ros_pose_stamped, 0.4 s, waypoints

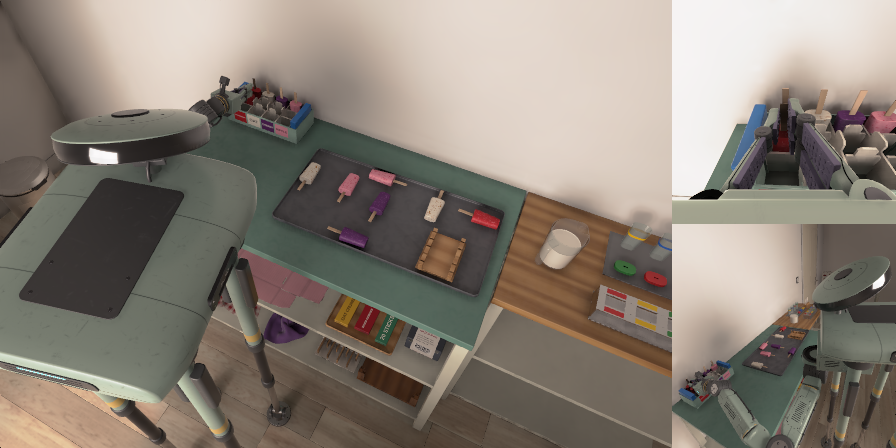R 879 120 113, 94 -20 -27, -21 -98 0, 9. Base. Camera -385 -463 1124, 60 12 -79, 22 -98 2
pose: {position: {x: 0.8791, y: 0.1202, z: 0.1133}, orientation: {x: 0.792, y: -0.083, z: 0.602, w: 0.064}}
gripper: {position: 0.0091}
base: {forward: 0.0000, left: 0.0000, turn_left: 0.000}

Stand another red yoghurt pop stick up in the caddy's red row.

pose: {position: {x: 0.8791, y: 0.1202, z: 0.1129}, orientation: {x: 0.792, y: -0.087, z: 0.601, w: 0.067}}
gripper: {position: 0.0212}
base: {forward: 0.0000, left: -0.0001, turn_left: 0.000}
